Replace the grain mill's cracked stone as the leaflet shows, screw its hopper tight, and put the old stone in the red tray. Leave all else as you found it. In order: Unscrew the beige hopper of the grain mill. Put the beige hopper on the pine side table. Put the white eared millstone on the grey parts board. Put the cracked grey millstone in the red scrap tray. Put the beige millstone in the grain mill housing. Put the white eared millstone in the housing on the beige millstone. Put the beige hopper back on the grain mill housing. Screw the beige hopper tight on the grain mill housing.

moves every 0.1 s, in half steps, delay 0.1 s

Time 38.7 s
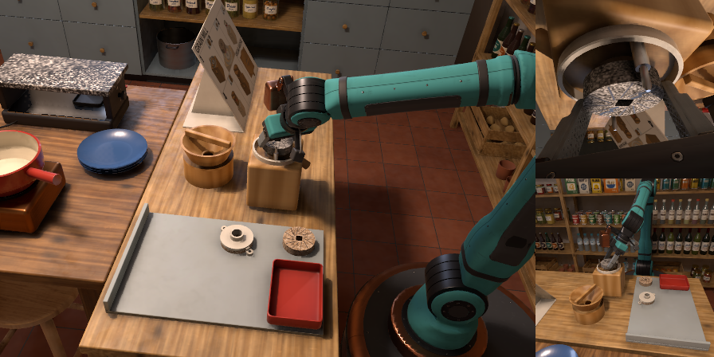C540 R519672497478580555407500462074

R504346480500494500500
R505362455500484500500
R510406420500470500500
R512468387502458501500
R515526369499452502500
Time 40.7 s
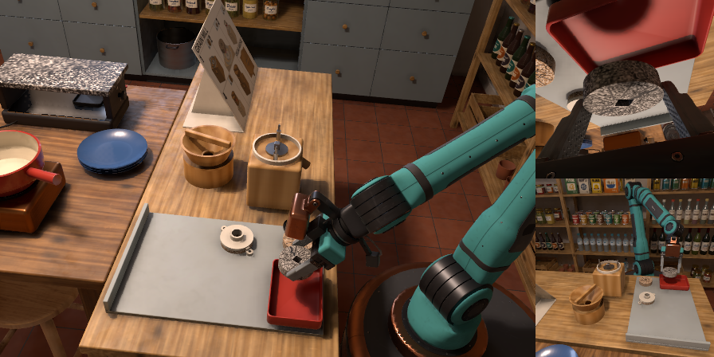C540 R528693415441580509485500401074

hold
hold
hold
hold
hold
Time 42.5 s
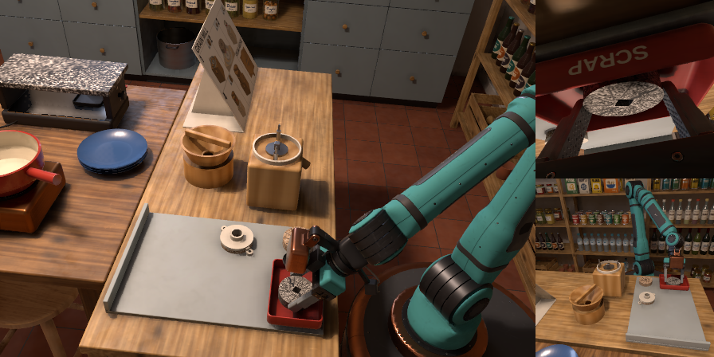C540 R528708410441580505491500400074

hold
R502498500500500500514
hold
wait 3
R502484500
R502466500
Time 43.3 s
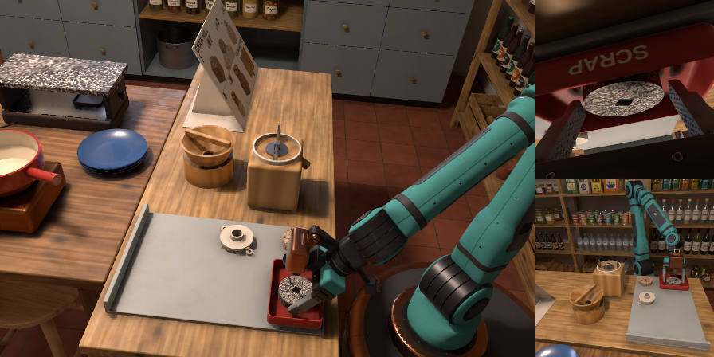C540 R528708410441580505491500400088

R502426502500498500500
R503390510500496500500
R503388532500488500500
R505416562500478500500
R506452584500470500500
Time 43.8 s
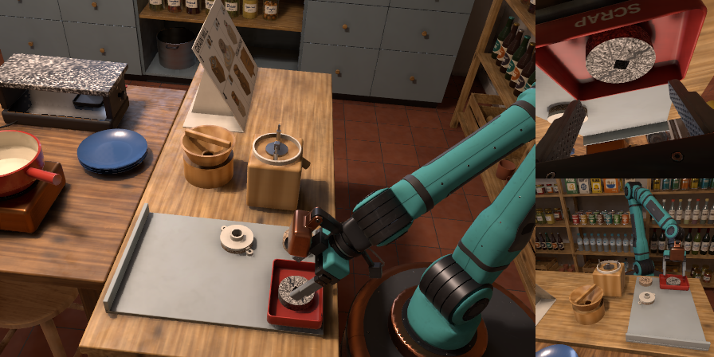C540 R528695412441581504493500400088

R508480592500466502500
R508496594500466502500
R507508592502466502500
R507514591502466500500
R507516590502466500500
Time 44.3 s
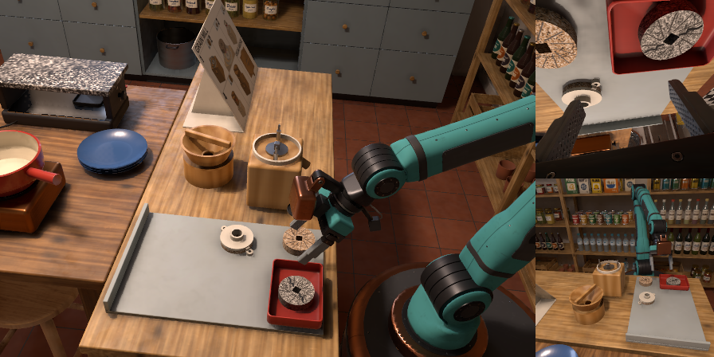C540 R530690429442581491514499401088

R507514589502468500500
R506512576502472500500
R504508557502478501500
R503506535
R502502518
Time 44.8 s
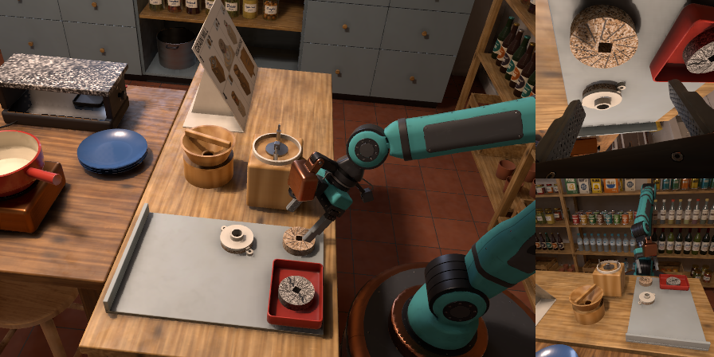C540 R531693445445581479534500406088

hold
hold
hold
R503510499
R503524499
R504542500
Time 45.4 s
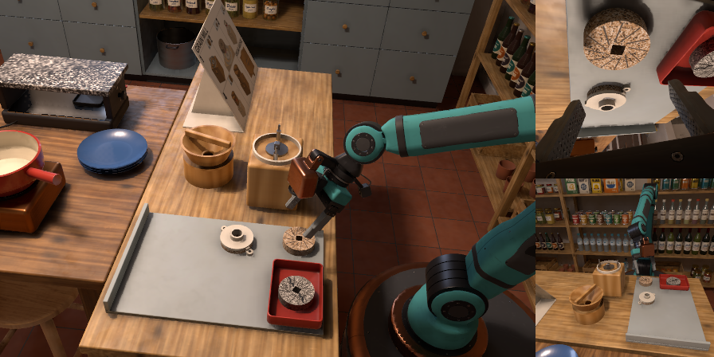C540 R531693447445581478537500407088

R504554500
R504562500
R504564500
R503556499
R502542501
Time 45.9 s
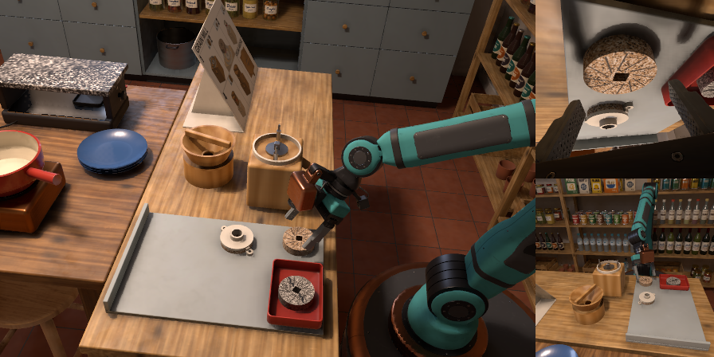C540 R532703447445581478537500407088

R503524499
R502510501
hold
hold
hold
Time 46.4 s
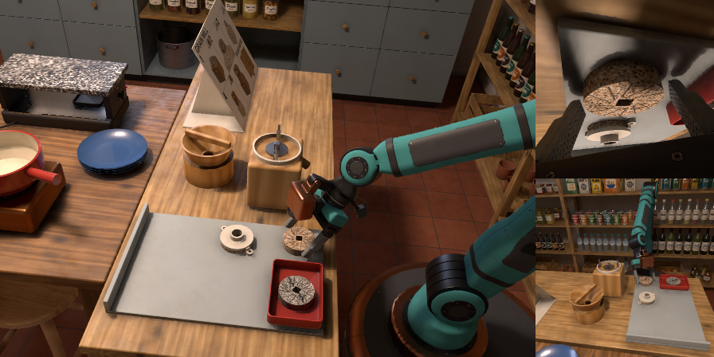C540 R532709447445581478537500407088

R503498499500500500460
R503498499500500500460
R503498499500500500460
R500498500500500500490
R500496500500500500490
R500480500500500500490
R500456500
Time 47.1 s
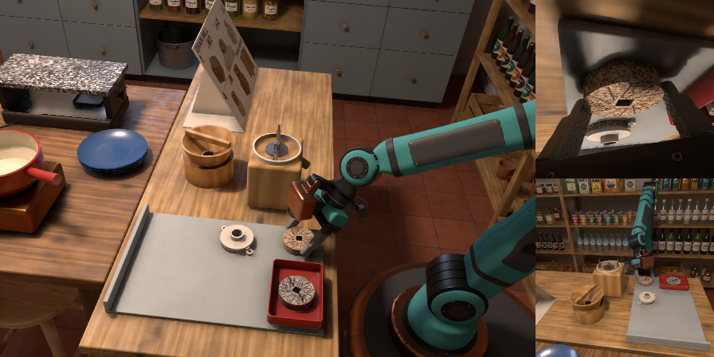C540 R532709447445581478537500407074

R501414503499502502500
R499376508499508502500
R496348520499518502500
R490338537500532500500
R482342562500554500500
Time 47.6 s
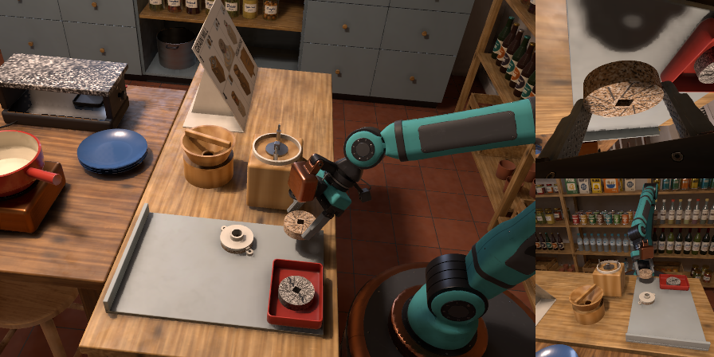C540 R531693448444581480534500406074

R474352582500574500500
R470370600502588500500
R468384607502596502500
R467394616502602502500
R466394621502608502500
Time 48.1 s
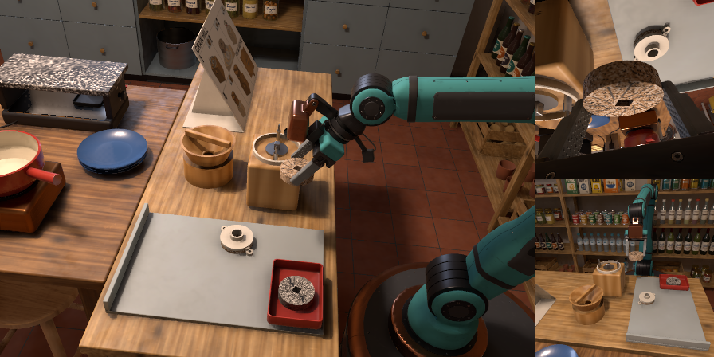C540 R527668461442581503495499400074

R468396624502612501500
R471400625503614501500
R474440615503606501500
R478492600503594500500
R485546572503570500500
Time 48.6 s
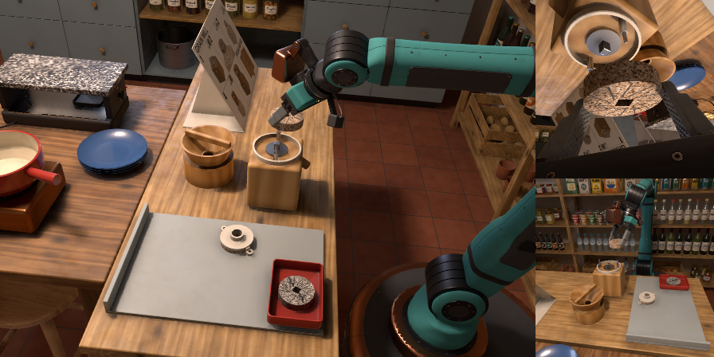C540 R521647487461581543425499434074

R492580545503546499500
R497592523
R500596509
R501582503
R503566499500502500500
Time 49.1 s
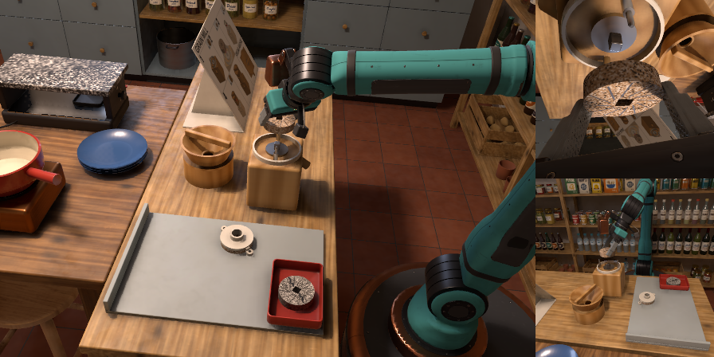C540 R518660497477581555408500462074

R503542499
R503522499
hold
hold
hold
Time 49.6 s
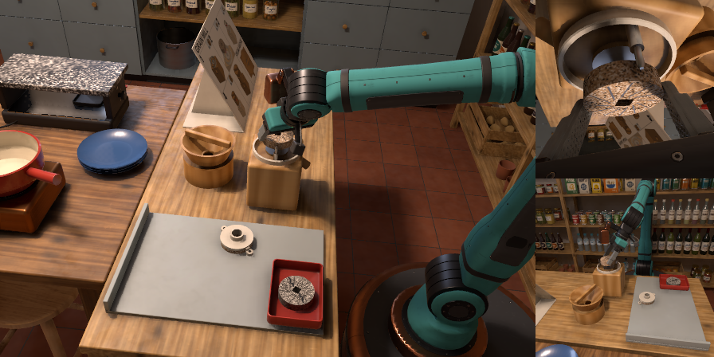C540 R518669497478581555407500463074

hold
R503500499
R503504499500498500500
R503508499
R503510499
R503510499
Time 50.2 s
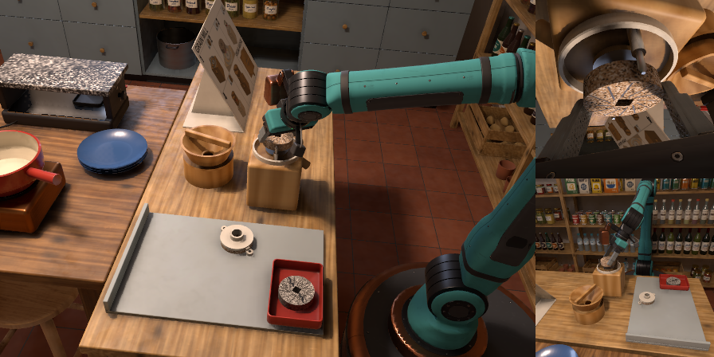C540 R519670497477581555408500462074

R503512499
R501512498
R501512498
R501512498
R503512499
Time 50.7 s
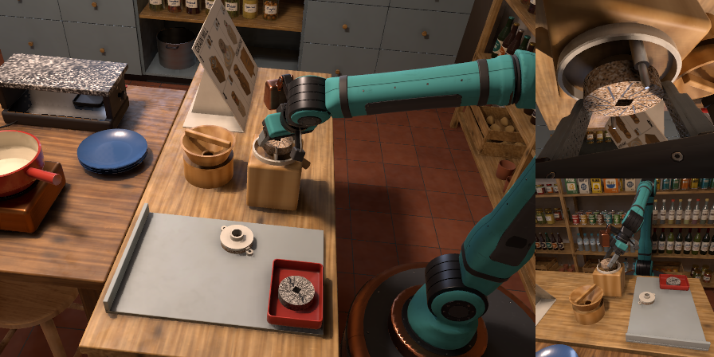C540 R518673497477581555408500462074

R503510499
R502508501
R502504501
hold
hold
R503496499
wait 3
R502498501500500500514
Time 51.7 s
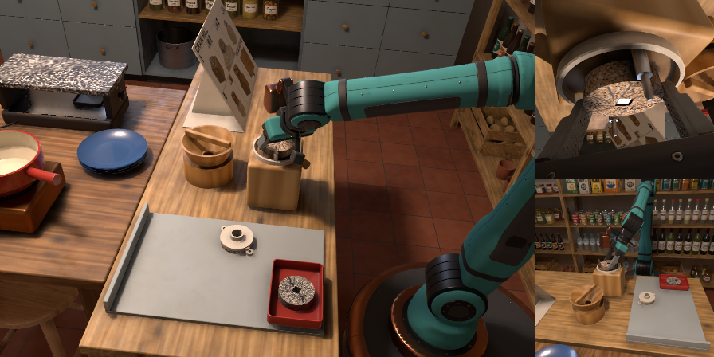C540 R519675497477581555408500462074

hold
hold
hold
R501496498
R501482498
R501460498
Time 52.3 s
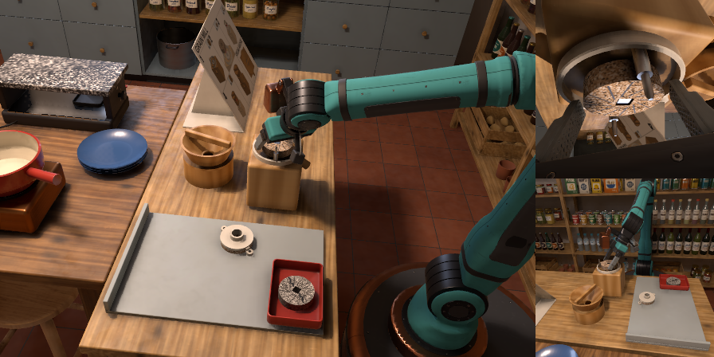C540 R519675497478581555408500462088

R501418498
R499380493500496500500
R489356474502488501500
R478360450502476501500
R461414413502458501500
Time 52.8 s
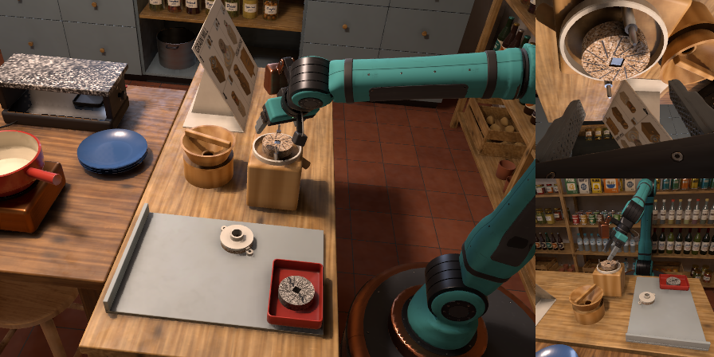C540 R518660496477581554408500460088

R446480384502444501500
R438542367502434501500
R434578362501432503500
R438598365499434502500
R442610369499436501500
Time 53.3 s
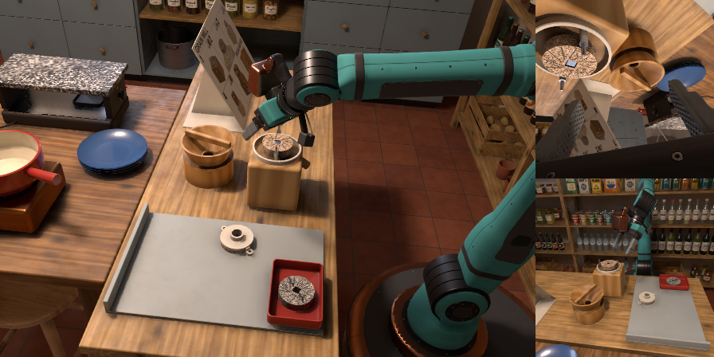C540 R508654476459580545427501431088

R447622378499442501500
R455634391498448501500
R466636417498460501500
R477632442498472501500
R489608468
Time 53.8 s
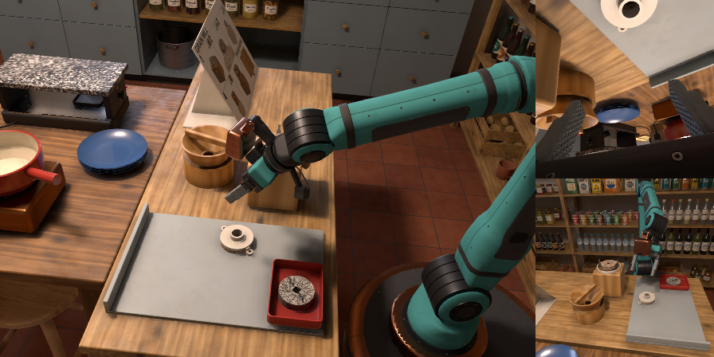C540 R497678453446580527457501410088

R497580482498492501500
R501546493
hold
hold
hold
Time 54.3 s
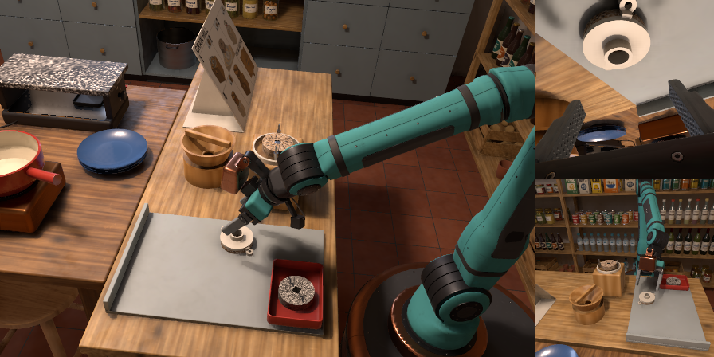C540 R496693449444580522464500407088

hold
R502512499501500502464
R502528499
R502548499
R499560498
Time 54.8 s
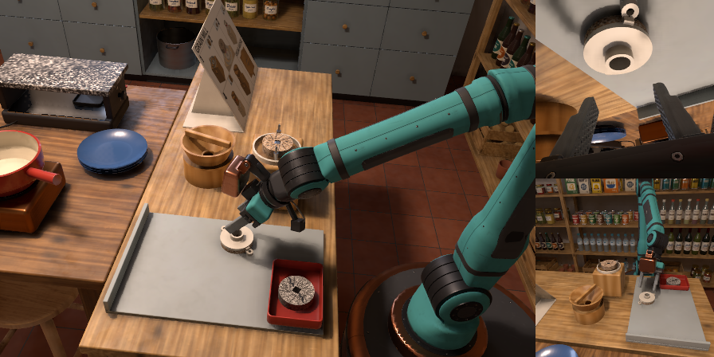C540 R496696449443579522464500407052

R500558500
R501548497
R502528499
hold
hold
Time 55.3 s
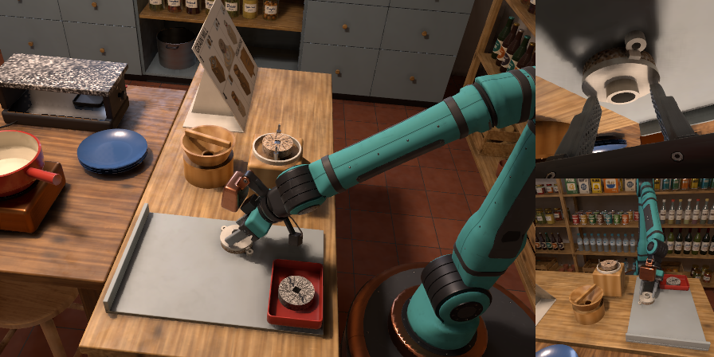C540 R496706448443579522464500407052

hold
hold
R502498499500500500460
R502498499500500500460
R502498499500500500460
R503498501500500500490
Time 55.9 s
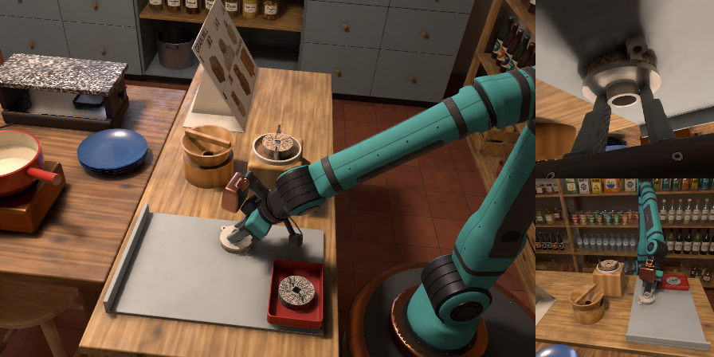C540 R496706448443579522464500407032

R503494501500500500490
R503480501500500500490
R501456502
R501416502
R503378503
R505348509498504501500
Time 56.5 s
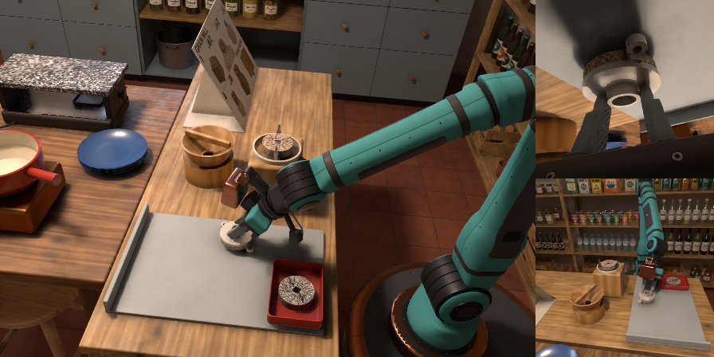C540 R496701449443579522464500407032

R511336517500508500500
R518336534500516500500
R525342550500524500500
R536358578500536500500
R548378603500550500500
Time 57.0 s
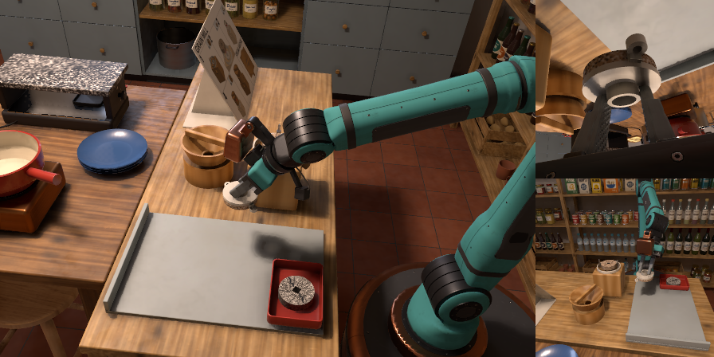C540 R498671453445580526458500409032

R561406629501562502500
R569428643503570501500
R572456653503574500500
R574480653501576499500
R568512636501568499500
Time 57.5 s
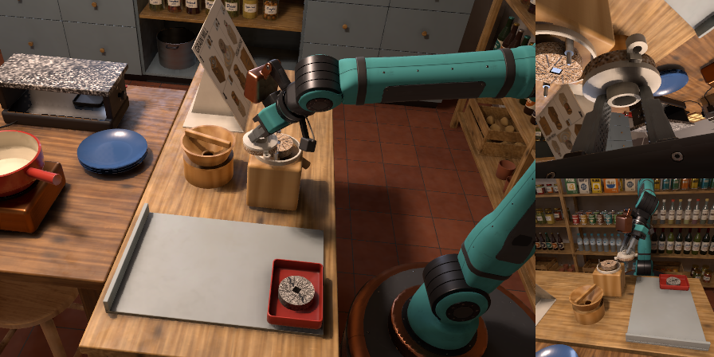C540 R508653476458580544427499432032

R557534611503556500500
R538548572503536499500
R521546538503520499500
R509534515
hold
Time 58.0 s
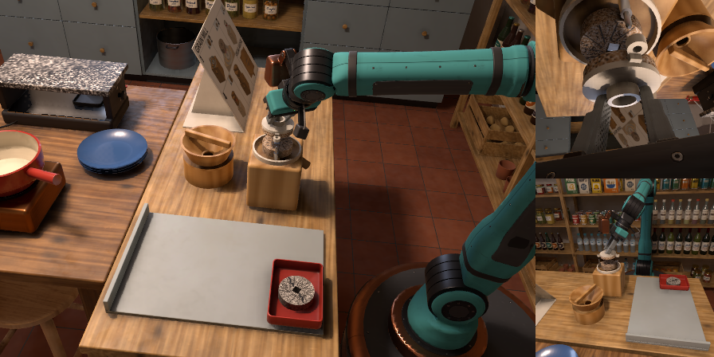C540 R518658497476580556408500461032

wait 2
R503498499
hold
R503498499
R503502497
R503506497
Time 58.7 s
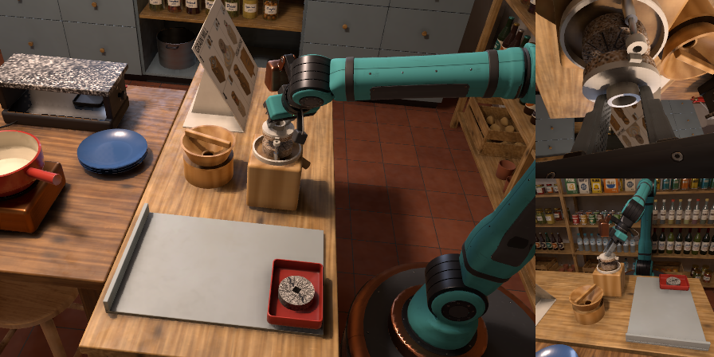C540 R518661497477579556407500462032

R503510497500502500500
R503512499
R501512498
R501512498
R501510498
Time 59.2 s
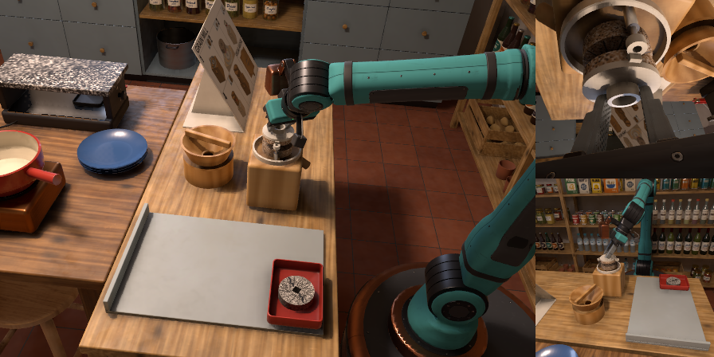C540 R519663497478580556407500463032

R503510499
R503510499
R503512499
R503510499
R503508499
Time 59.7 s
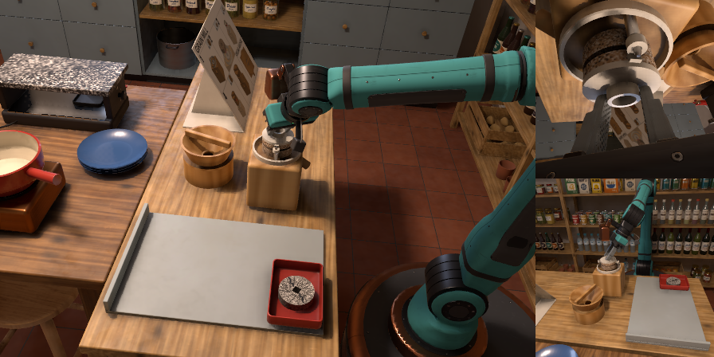C540 R519666497478580556407500463032

hold
hold
R503498499500500500500
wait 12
R503498499500500500540
R503498499500500500540
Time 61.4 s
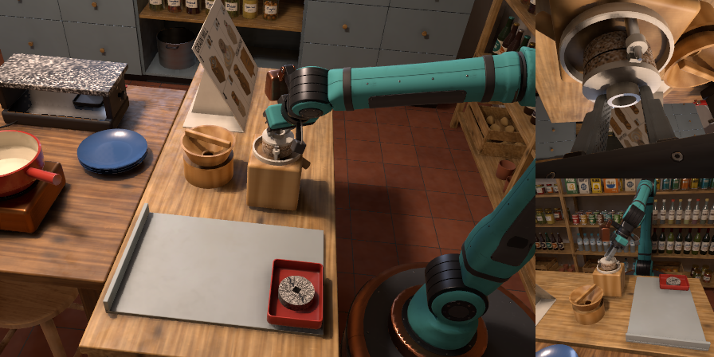C540 R519667497478579557407500463032

R502498501500500500540
R502498501500500500529
hold
hold
R501490498
R500472500
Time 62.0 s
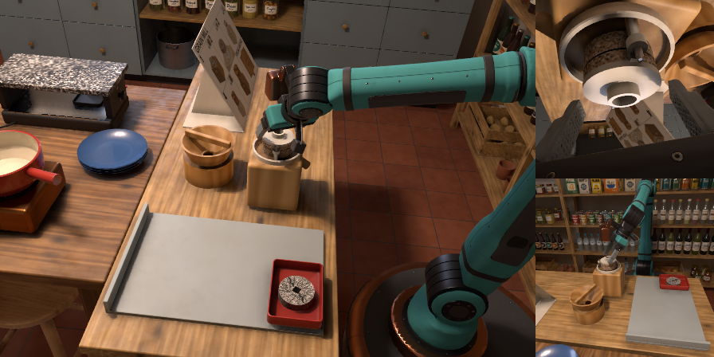C540 R519667497478579556407500463088

R490444504500494500500
R469412513502482501500
R433406527501464503500
R390434542503442503500
R360480554503426504500
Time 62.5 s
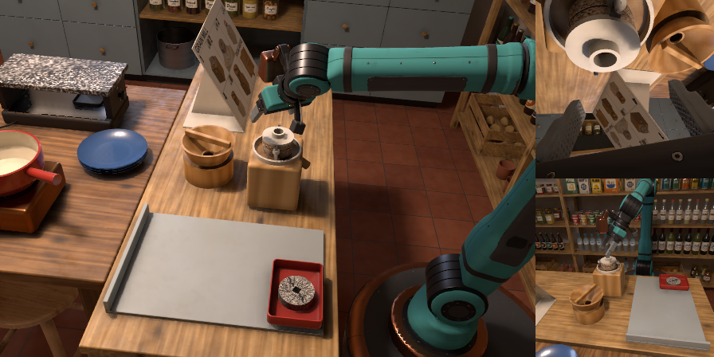C540 R513654499471579554412500453088

R344524559504418505500
R348550557505420506500
R365560551504428507500
R389558543504440507500
R420546532502456506500
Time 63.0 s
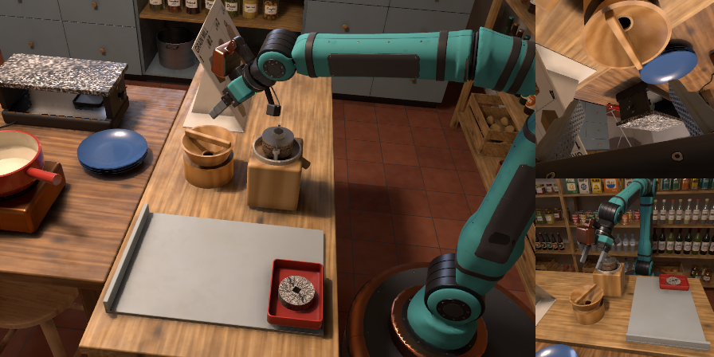C540 R484660510447578534446500416088

R449530520503470505500
R474516511502484504500
R490506502
hold
hold
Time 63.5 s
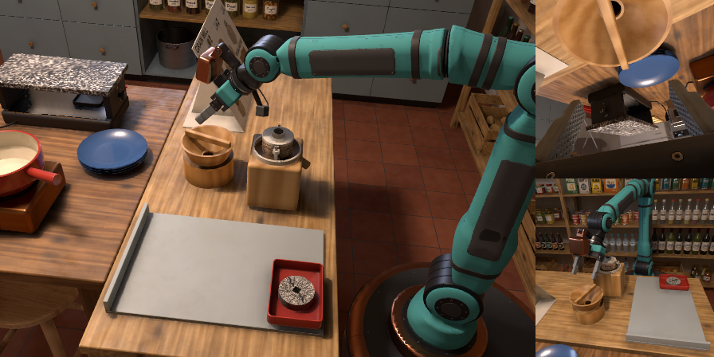C540 R475665513440576525461500408088

hold
R502508499495500489460
R502518499490500476460
R500530500484500461460
R500538500479500450469
R500542500476500443500
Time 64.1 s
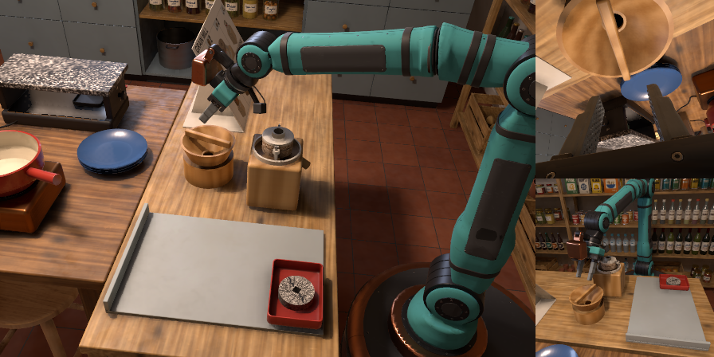C540 R475668513450584521462500408037

R499542498475500439500
R499542498475500439500
R501544497475500441500
R502554499479500450500
R504562498485500463500
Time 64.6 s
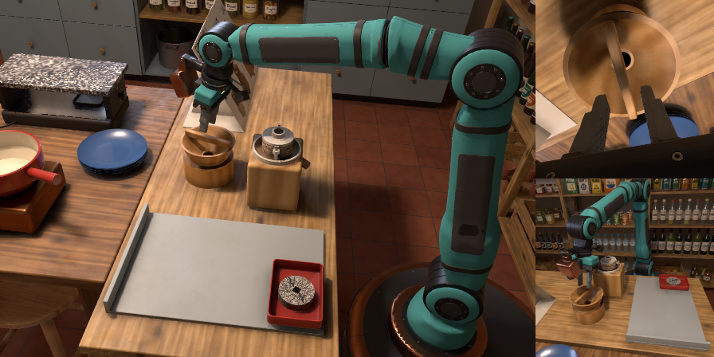C540 R475677513487599505462500408034

R504560498491500478500
R504548498
R502530499
R502514499
hold
